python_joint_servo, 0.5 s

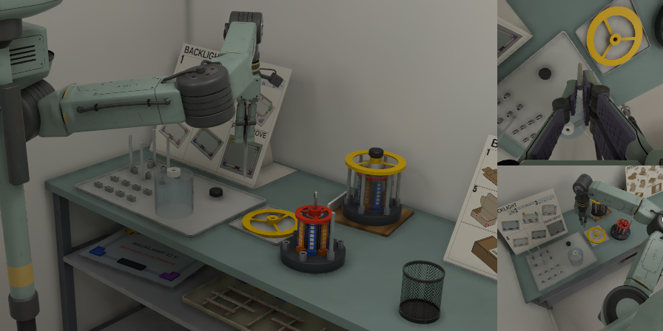R joints 66 98 -82 101 -80 96 71, 712 -126 194, 0 0 -100, -57 -82 0, 7. Torso joints 587. Camera -604 -1301 827, 70 61 -37, 67 -75 2
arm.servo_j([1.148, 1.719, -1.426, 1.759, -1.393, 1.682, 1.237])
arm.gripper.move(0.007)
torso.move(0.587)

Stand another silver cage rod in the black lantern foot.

arm.servo_j([1.272, 1.737, -1.423, 1.483, -1.421, 1.734, 0.804])
arm.gripper.move(0.000)
